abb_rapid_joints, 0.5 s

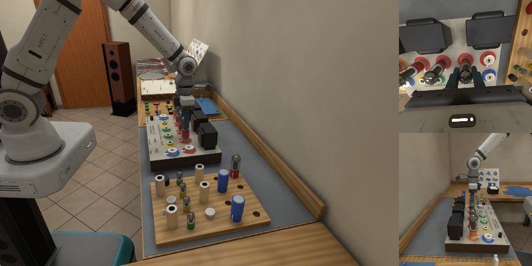R joints -22 29 108 0 43 6, 532 186 142, 0 0 -100, 27 -96 0, 30. Torso joints 507. Base. Camera 589 -606 532, 0 88 -48, 100 2 3
MoveAbsJ [-21.6,29.1,107.7,-0.3,43.3,6.3], vmax, fine, tool0;
g_MoveTo 29.5;
Set_torso [507.0];
Set_base [0.0,0.0,0.0];

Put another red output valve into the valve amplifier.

MoveAbsJ [-21.6,30.9,107.9,-0.4,41.4,6.4], vmax, fine, tool0;
g_MoveTo 1.5;
